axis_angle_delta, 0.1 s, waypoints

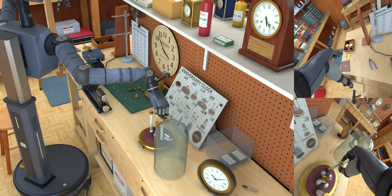R 37 -849 190, -1 -2 -100, -49 -87 2, 7, tips 14 32 124, 15 64 125, 7 45 63, -10 42 56, -22 42 51. L 540 175 456, 0 0 -100, -100 0 0, 96, tips 15 12 123, 21 -106 124, 4 -106 125, -13 -107 122, -28 -104 102. Base. Camera -1114 -1381 1111, 74 40 -54, 48 -88 0

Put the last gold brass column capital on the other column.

right position: 0.0 -0.1 -0.6; rotation: 0.64 0.67 -0.37 0.4; gripper: 0.0; thumb: 0.1 1.2 -0.3; index: 0.2 -1.2 -0.3; middle: 0.0 0.0 0.0; ring: 0.0 0.0 -0.1; little: 0.0 0.0 0.0
left position: 0.0 0.0 0.0
base: 0.0 0.0 0.0
